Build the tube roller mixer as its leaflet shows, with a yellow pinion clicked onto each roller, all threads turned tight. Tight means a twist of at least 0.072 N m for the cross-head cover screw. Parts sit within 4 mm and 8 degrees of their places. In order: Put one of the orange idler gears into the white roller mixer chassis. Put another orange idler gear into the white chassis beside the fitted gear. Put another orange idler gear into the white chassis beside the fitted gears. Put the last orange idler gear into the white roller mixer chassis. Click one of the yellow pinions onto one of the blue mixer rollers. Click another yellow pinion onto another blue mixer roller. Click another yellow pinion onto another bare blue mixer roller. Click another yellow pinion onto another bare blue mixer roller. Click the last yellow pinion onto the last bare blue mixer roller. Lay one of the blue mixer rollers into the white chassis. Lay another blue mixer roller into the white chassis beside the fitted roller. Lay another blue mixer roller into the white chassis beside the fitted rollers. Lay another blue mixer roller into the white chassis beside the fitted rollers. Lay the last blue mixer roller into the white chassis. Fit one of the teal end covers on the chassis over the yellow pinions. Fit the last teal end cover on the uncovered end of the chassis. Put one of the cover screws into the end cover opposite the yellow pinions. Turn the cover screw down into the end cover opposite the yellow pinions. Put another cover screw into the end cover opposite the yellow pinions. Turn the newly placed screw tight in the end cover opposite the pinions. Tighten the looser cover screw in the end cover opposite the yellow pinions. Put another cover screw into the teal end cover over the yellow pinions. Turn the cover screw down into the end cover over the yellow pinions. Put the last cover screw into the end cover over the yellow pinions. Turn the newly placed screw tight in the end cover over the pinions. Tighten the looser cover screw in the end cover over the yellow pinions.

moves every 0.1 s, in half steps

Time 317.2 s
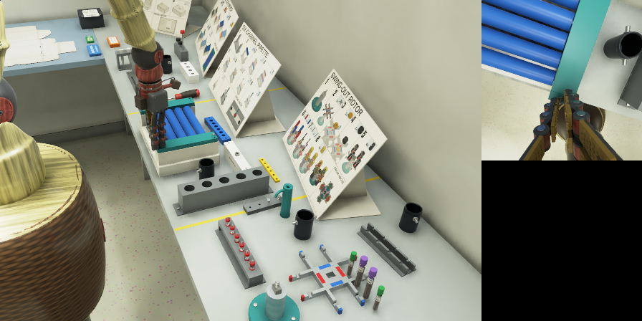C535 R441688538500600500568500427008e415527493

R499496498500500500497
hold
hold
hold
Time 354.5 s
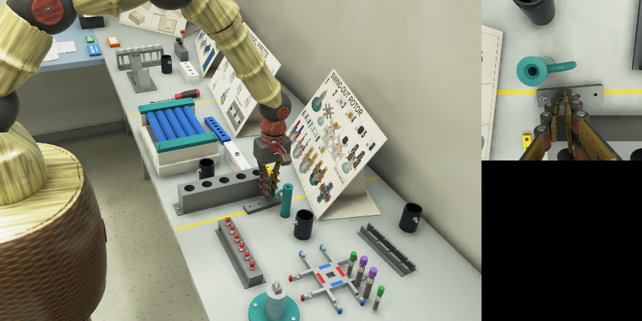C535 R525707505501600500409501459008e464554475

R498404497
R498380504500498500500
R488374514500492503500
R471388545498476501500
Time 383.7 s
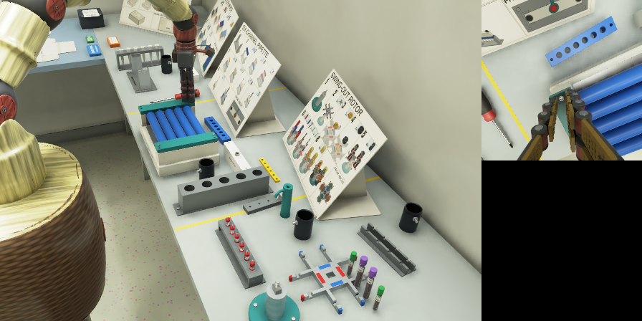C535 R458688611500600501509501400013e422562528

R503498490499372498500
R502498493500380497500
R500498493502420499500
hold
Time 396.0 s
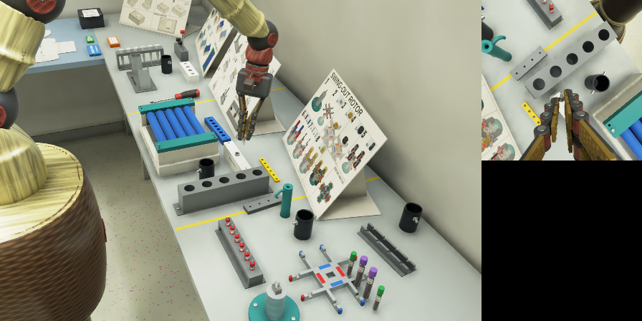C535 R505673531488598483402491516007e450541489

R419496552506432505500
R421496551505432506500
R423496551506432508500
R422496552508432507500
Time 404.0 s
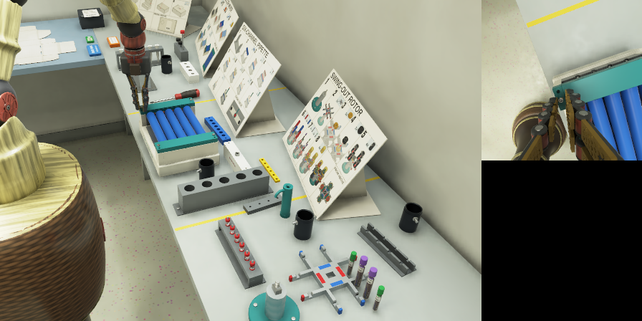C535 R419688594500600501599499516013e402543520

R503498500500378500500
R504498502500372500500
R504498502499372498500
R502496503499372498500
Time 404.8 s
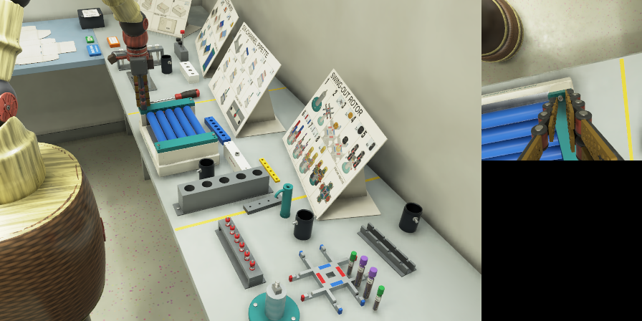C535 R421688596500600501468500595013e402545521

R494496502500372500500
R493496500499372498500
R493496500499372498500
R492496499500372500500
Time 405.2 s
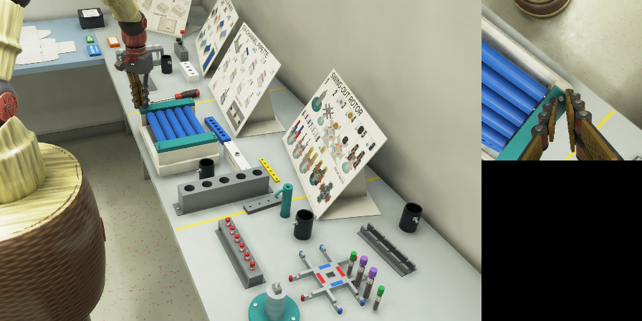C535 R419688597501600500407501535013e402545522

R492496499500372500500
R492496496500372500500
R492496493500372500500
R492496493500372500500
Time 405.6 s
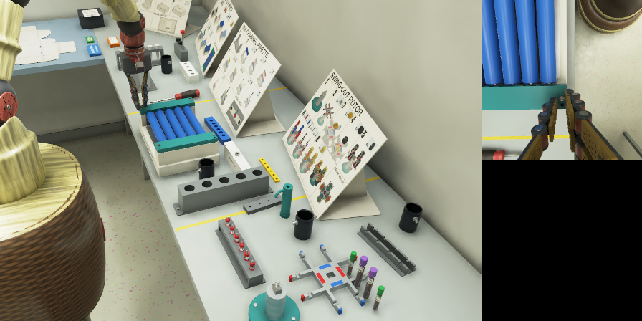C535 R418688597500600500413500451013e401545521

R494496492500372500500
R496496491499372498500
R497496490499372498500
R497496490500372500500
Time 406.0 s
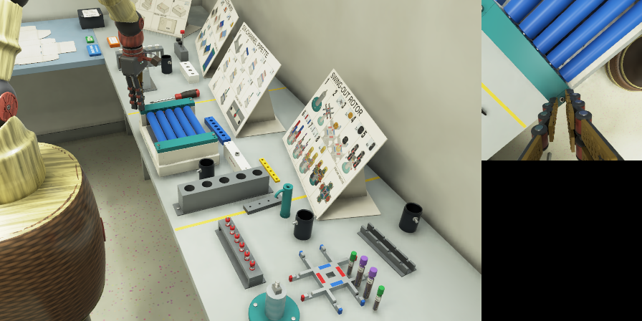C535 R417688596501600500483500401013e401544521

R500496490500372500500
R503496490500372500494
R504496492500372500500
R504496492500380500500
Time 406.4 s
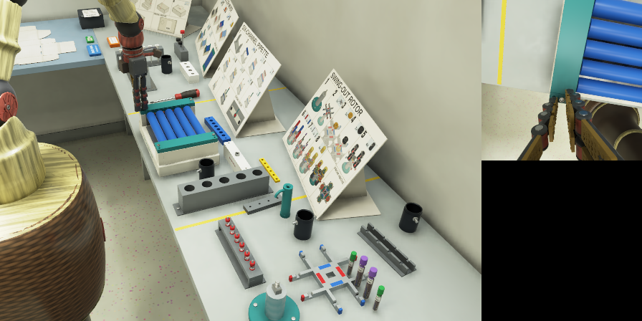C535 R418688594500600500565500424012e401544520

R501496494500420500500
hold
R498496497500494500500
hold
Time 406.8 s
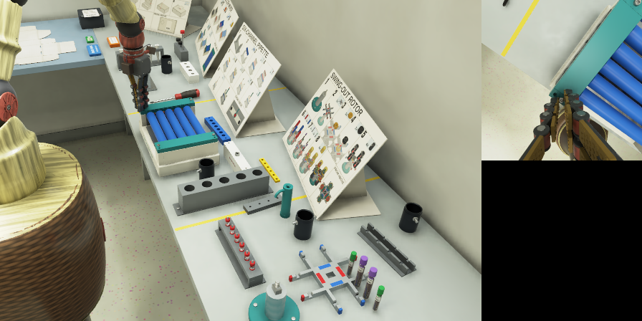C535 R418688594500600500587500451008e401544520

hold
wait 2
R496496498500548500500
R494496502500598500500
R492496503500626500500
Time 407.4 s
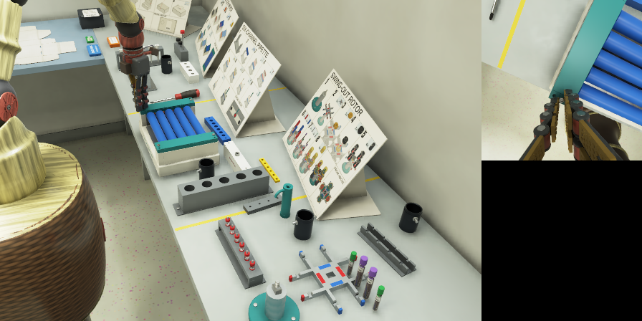C535 R418688594501600500569500427008e401544520

R494496505503628500500
R495496506503630500500
R496496505503630500500
R498496507501630502500
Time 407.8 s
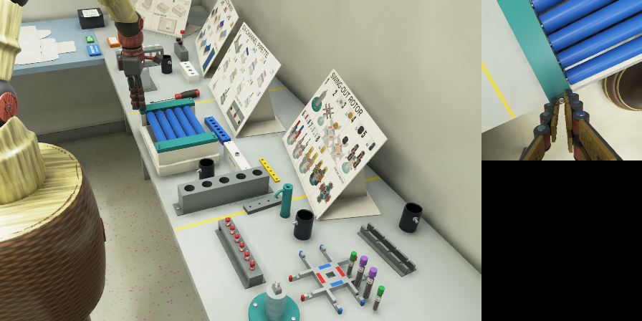C535 R418688595501600500488501401008e400544521

R500496507501628502500
R502496506501628502500
R502496506503630500500
R504496505503630500500
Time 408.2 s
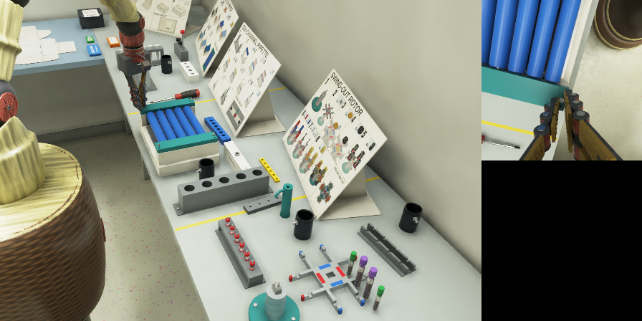C535 R418688596501600500416500446008e401545522

R505496504503630500500
R507496502503628500500
R506496501503628500500
R507496500503628500500
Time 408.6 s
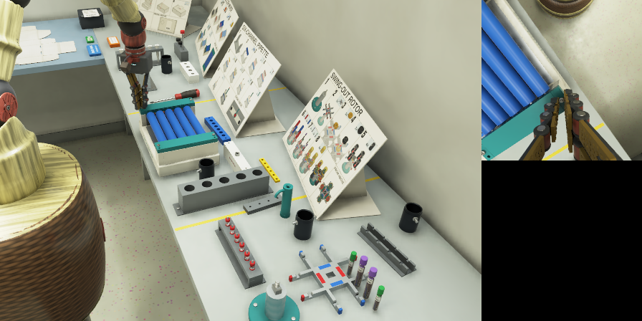C535 R419688596501600500402501519008e402546522

R506496498503630500500
R505496496503630500500
R504496495502630499500
R504496495502630499500
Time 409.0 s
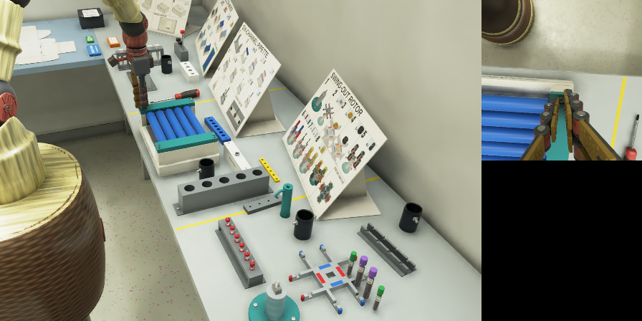C535 R420688596500600500463500593008e402545521

R502496493502630499500
R500496493502630499500
R500496493502628499500
R497496492502628499500
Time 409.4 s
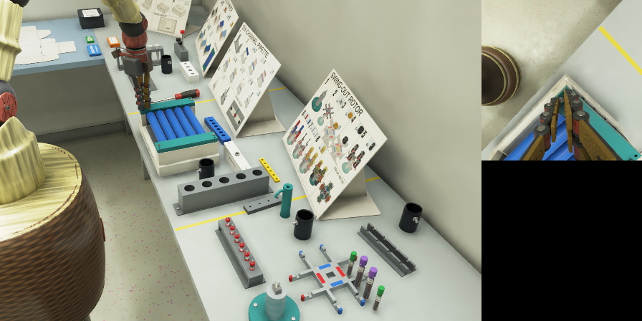C535 R420688594500600500548500588008e402545521

R495496494502628499505
R495496494502630499500
R494494495502620499500
R495494496502580499500
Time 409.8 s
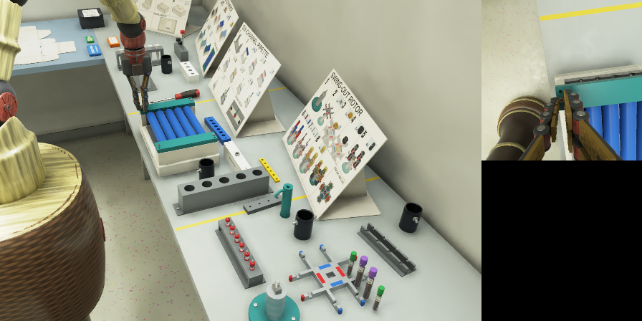C535 R419688594501600500598499520008e402544520

R498494497500526500500
R500496497500458500500
R504498499500406500500
R506498501500378500500
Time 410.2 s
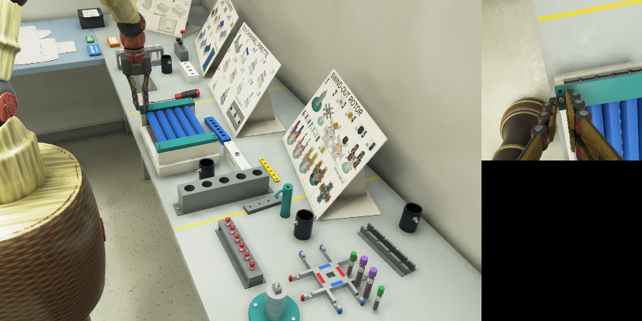C535 R419688594501600500594499535013e402544520

R506496501500372500500
R504496502500372500500
R502496503500372500500
R501496504499372498500
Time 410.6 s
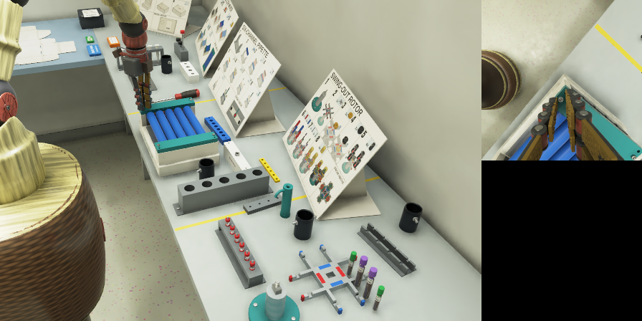C535 R420688595500600501532499595013e402544520

R499496506499372498500
R498496504500372500500
R497498502500372500500
R496496501500372500500
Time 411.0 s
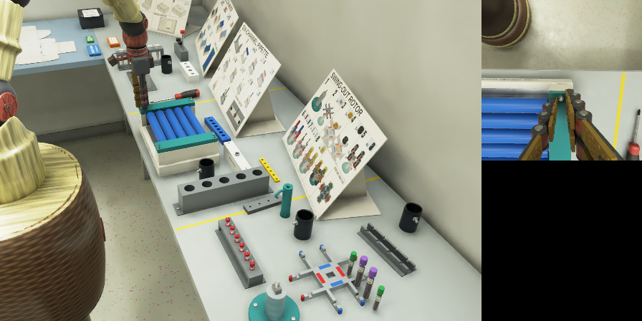C535 R420688596500600501448500585013e402545521

R494496502499372498500
R491496502499372498500
R490498500500372500500
R490498497500370500500
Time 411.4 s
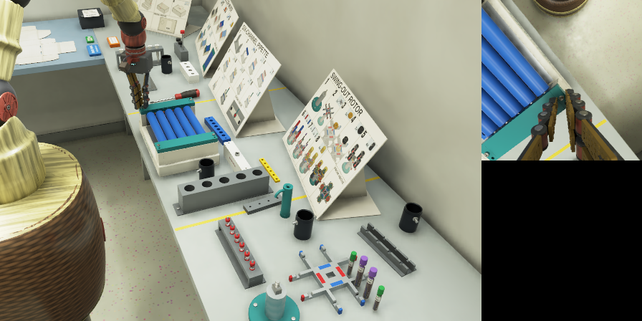C535 R419688597501600500403501525013e401545522

R492496496500372500500
R492496493499372498500
R492496493500372500500
R494498492500372500500
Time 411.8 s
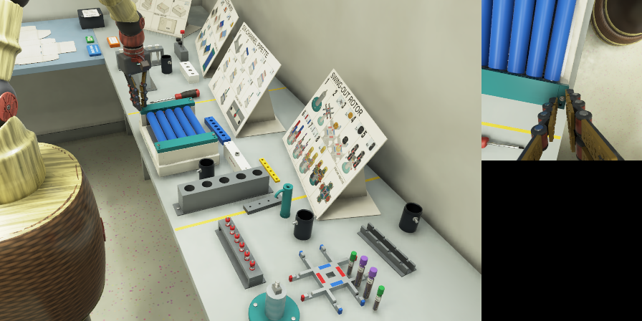C535 R418688597501600501426501432013e401545521

R496498491500372500500
R497498490499372498500
R499498488499372498500
R501496492500372500500
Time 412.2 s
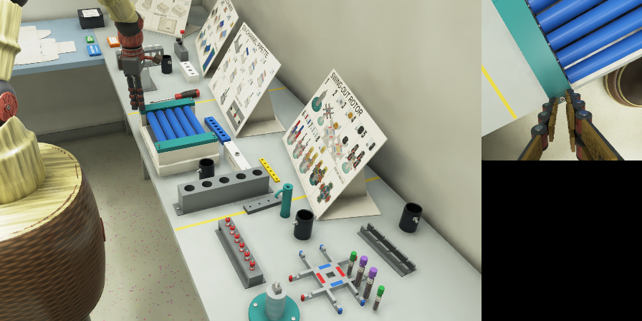C535 R417688595501600500505500400013e401544521

R501498489500372500494
R503496490500372500500
R504496492500380500500
R502498496500420500500
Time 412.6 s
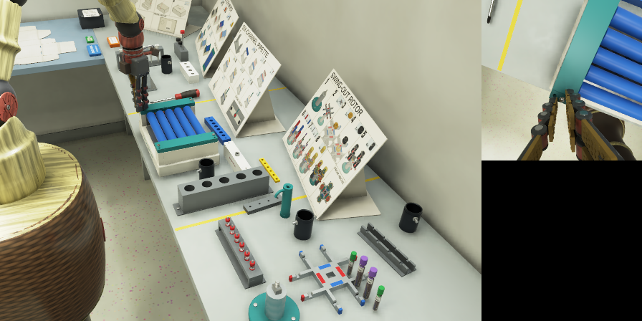C535 R418688594500600500579500439013e401544520

R500498497500466500500
hold
hold
hold
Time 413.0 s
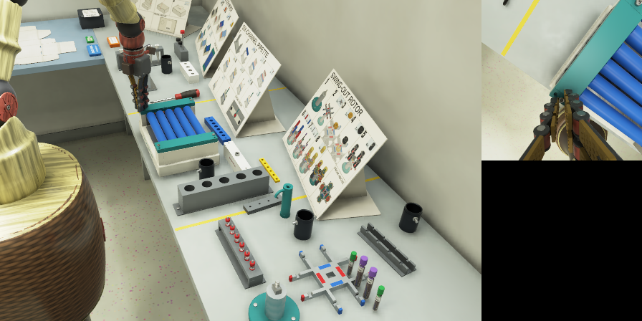C535 R418688594500600500588500452008e401544520

R498496497502500499497
hold
hold
R496496501500548500500
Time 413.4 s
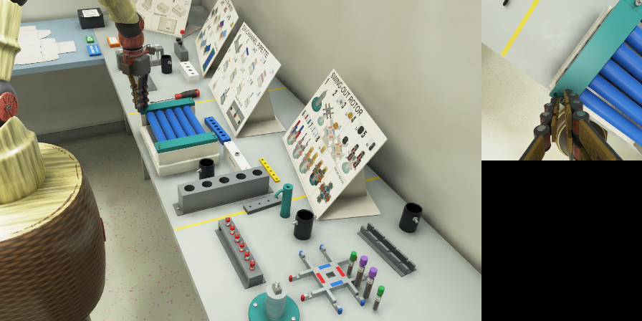C535 R418688594501600501588500452008e401544520

R494496502500598500500
R492496503501626502500
R494496505501628502500
R495496506503630500500
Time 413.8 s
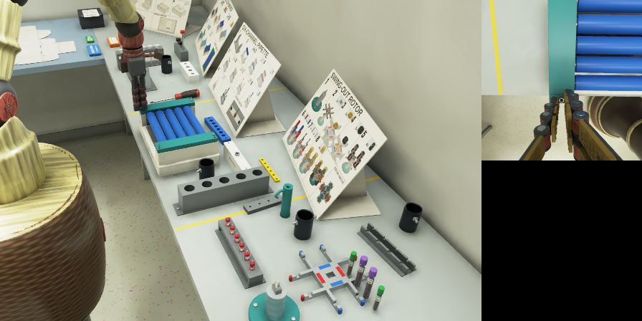C535 R418688595500600500532500405008e401544521

R498496507502630499500
R498496507501630502500
R500496507501628502500
R502496506503630500500
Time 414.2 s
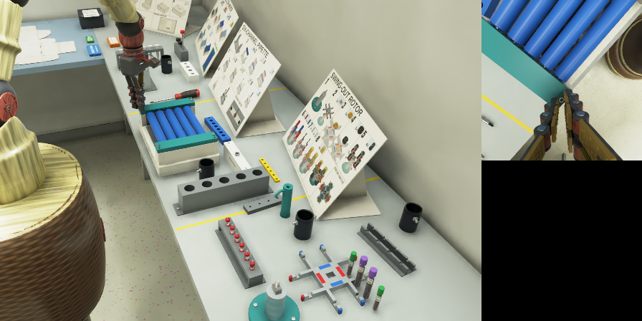C535 R418688596501600500447500415008e401545521

R502496506503630500500
R504496505503630500500
R505496504503628500500
R507496502503628500500
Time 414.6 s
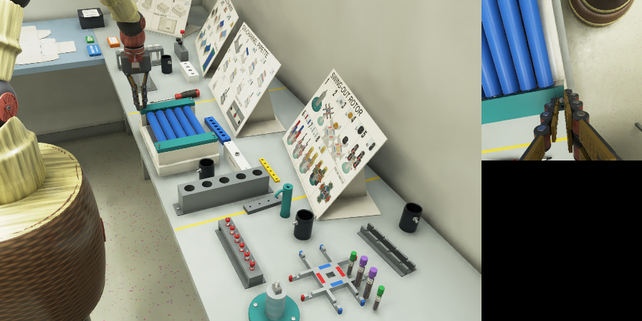C535 R419688596501600500401501486008e401546522

R506496501503630500500
R507496500503630500500
R506496498503630500500
R505496496502628499500
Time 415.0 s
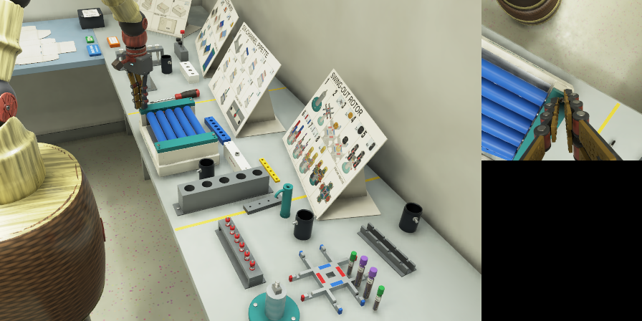C535 R420688596500600500426500568008e402546522

R504496495502628499500
R502496493502630499500
R502496493502630499500
R500496493502630499500
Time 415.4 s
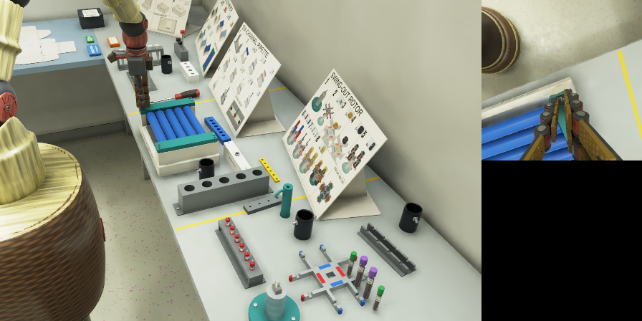C535 R420688595500600500494500600007e402545521

R500496493502630499500
R497496492502630499500
R495496494502628499505
R494496495502628499500
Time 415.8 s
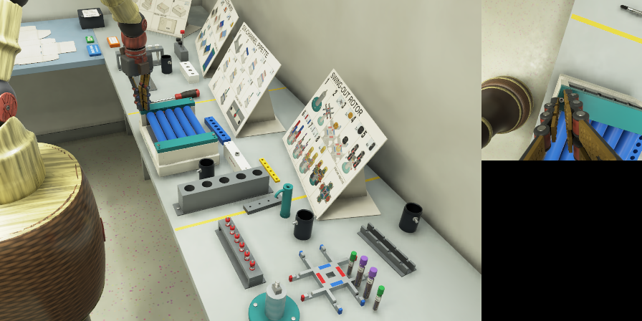C535 R420688594500600500580500559008e402544520

R494496495502620499500
R495496496500580500500
R498498497500526500500
R502496499500458500500
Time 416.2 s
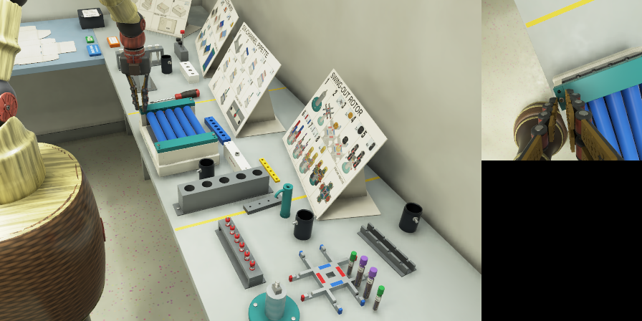C535 R419688594501600500600499508013e402544520

R504498499500406500500
R506498501500378500500
R506498501500372500500
R503498500500372500500
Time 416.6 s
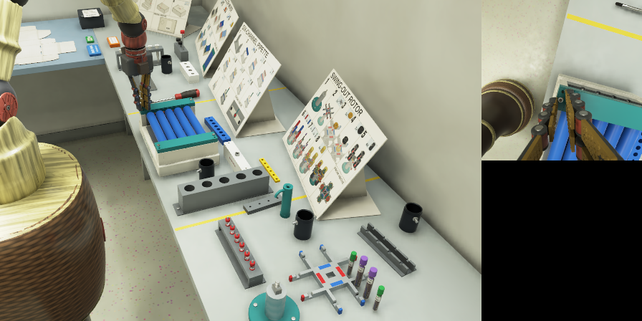C535 R420688594500600501569499572013e402544520

R502498503500372500500
R501498504499372498500
R501498504499370498500
R498498504500370500500
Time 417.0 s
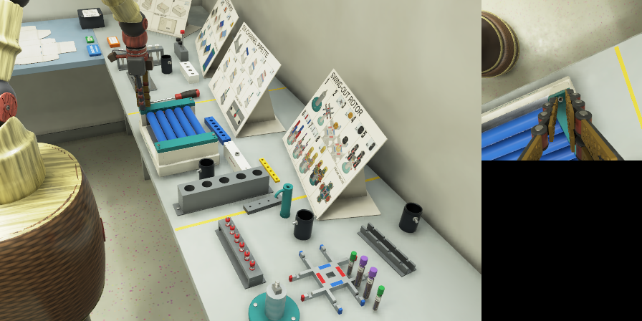C535 R420688596501600500488500599013e402545521

R497498502500372500500
R494498502500372500500
R493498500499372498500
R493498500500372500500
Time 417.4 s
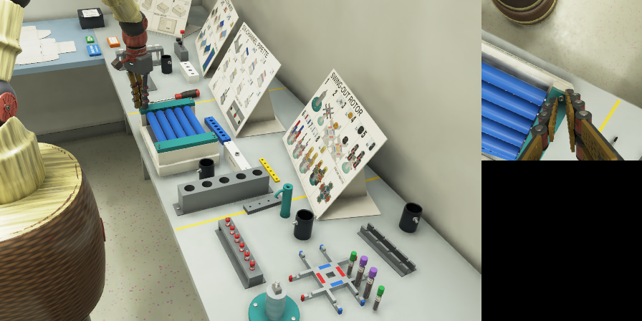C535 R420688597500600500416500554013e402546522

R492498499500372500500
R490498497500372500500
R490498497500372500500
R491498494500372500500
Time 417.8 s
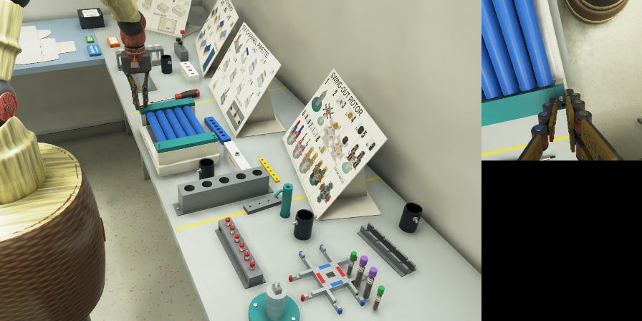C535 R418688597500600500405500470013e401545522

R492498493502372499500
R493498490502372499500
R496498491499372498500
R499498488499372498500
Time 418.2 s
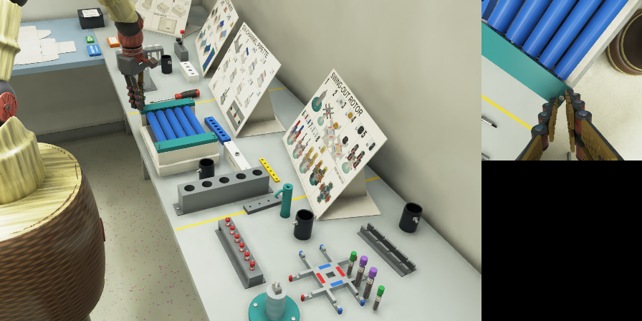C535 R417688596501600501463501407013e400545521

R501498492500372500500
R501498489500372500500
R503498490500372500494
R504498492500370500500
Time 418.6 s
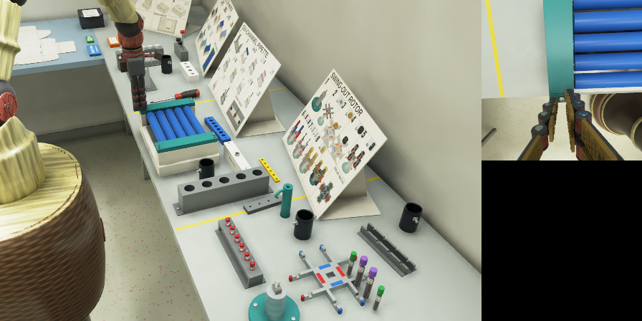C535 R417688594500600501548500412013e401544520

R502498493499378498500
R502498496500420500500
hold
R499496498500494500500
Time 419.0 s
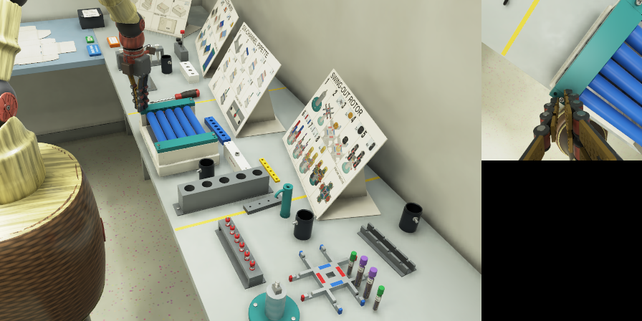C535 R418688594500600500588500452008e401544520

hold
hold
hold
hold
R496496501502550499500
